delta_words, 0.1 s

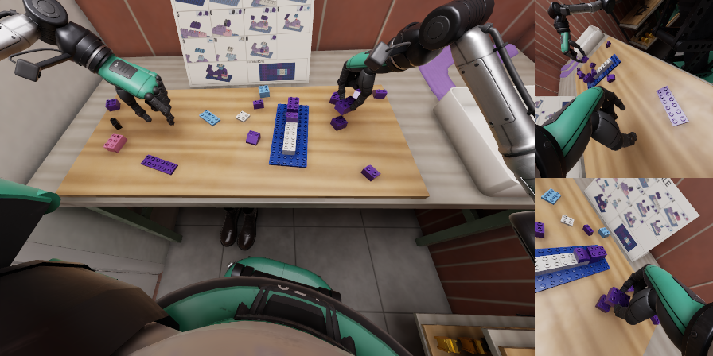R 189 325 400, 0 100 1, -45 -1 89, 15, tips 15 25 124, 17 65 125, 7 45 63, -10 42 56, -22 42 51. L -289 332 362, 0 100 0, -98 0 21, 32, tips 15 -14 124, 15 -79 125, 6 -44 74, -10 -40 66, -21 -39 60. Base. Camera 421, -4 87 49, 100 4 0

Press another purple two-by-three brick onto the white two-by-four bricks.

R left 26 up 1 near 9 ccw 10 close 15t502522494i502479493m500500500r500500500l500500500 L left 55 down 1 near 6 tipaway 0 open 1t500501500i501500500m500500499r500500499l501500500 B500500500
